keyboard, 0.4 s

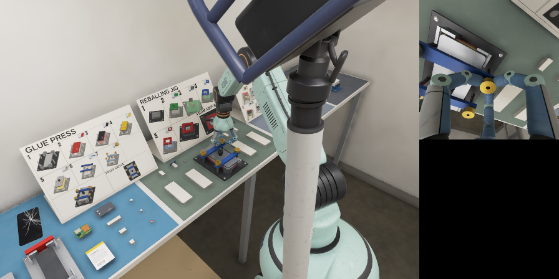R 50 787 1036, 0 100 0, 73 0 68, 20, tips 0 -20 131, 15 8 131, -15 8 131. Base. Camera 839, -1 59 80, 100 1 0

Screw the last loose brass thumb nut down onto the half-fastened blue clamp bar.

> e52 x15
